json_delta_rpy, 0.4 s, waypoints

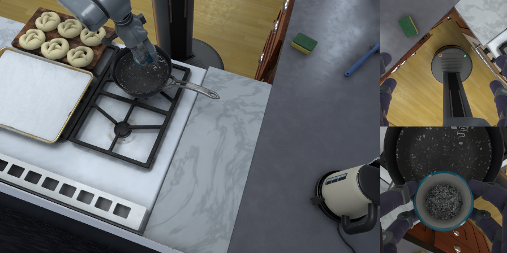R 419 -374 188, -2 22 -97, -100 -8 0, 70, tips 22 -45 175, 22 44 175, -22 40 175, -22 -39 175. L 507 128 439, 0 0 -100, 0 -100 0, 151, tips 22 88 176, 22 -88 176, -22 -88 176, -22 88 176. Camera 1060 -547 985, -35 21 -91, 47 88 2

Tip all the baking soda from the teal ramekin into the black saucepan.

{"right": {"position": {"x": 0.4, "y": -1.6, "z": -1.6}, "rotation": {"roll": 16.6, "pitch": 1.2, "yaw": -0.8}, "grip": 0.36, "thumb": {"thumb_x": -0.2, "thumb_y": 15.3, "thumb_z": -2.5}, "index": {"index_x": 0.0, "index_y": -22.2, "index_z": -4.7}, "middle": {"middle_x": 0.0, "middle_y": -22.4, "middle_z": -5.6}, "ring": {"ring_x": 0.0, "ring_y": 22.6, "ring_z": -5.5}}, "left": {"position": {"x": -0.1, "y": 0.4, "z": -0.2}}}
